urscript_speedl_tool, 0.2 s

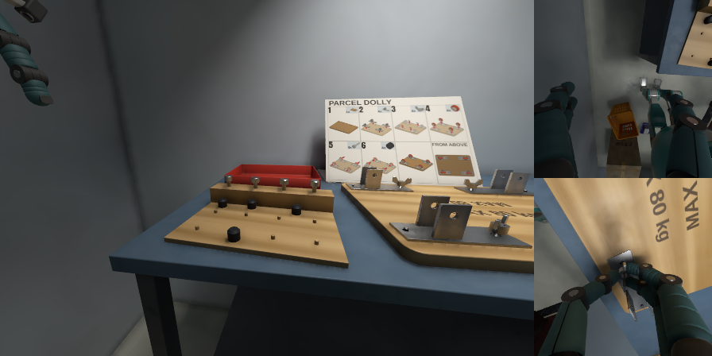R 462 90 190, 4 100 5, 44 -6 89, 6, tips 0 -13 145, 12 11 146, -12 9 147. L -324 -43 221, -1 100 0, 99 1 -13, 126, tips 0 75 145, 12 -74 147, -12 -74 147. Base. Camera 156, 0 25 97, 100 0 0

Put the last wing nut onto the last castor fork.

speedl(in_tool([0.009, 0.000, 0.028, -0.01, -0.03, 0.00]), a=5) # right
rq_move(255) # right
set_thumb([0.000, 0.000, 0.000]) # right
set_index([0.000, 0.000, 0.000]) # right
set_middle([0.000, 0.000, 0.000]) # right
speedl(in_tool([0.000, 0.000, 0.000, 0.00, 0.00, 0.00]), a=5) # left
rq_move(0) # left
set_thumb([0.000, 0.000, 0.000]) # left
set_index([0.000, 0.000, 0.000]) # left
set_middle([0.000, 0.000, 0.000]) # left
set_base([0.000, 0.000, 0.00])
